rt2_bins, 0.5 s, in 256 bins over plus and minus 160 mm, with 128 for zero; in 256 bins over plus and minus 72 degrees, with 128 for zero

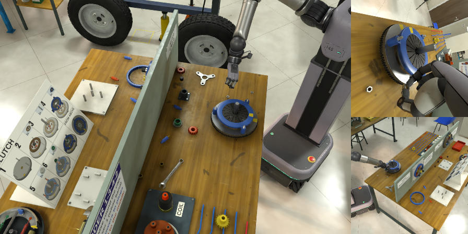R 472 -303 102, 14 -22 -97, 70 71 -6, 3, tips 15 27 90, 15 48 92, 5 37 52, -8 35 47. Base. Camera 1463 282 1244, -46 -43 -78, -69 73 0

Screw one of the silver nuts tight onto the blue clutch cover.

0 111 175 156 147 137 154 255 128 128 128 128 128 128 128 128 128 128 128 128 128 128 128
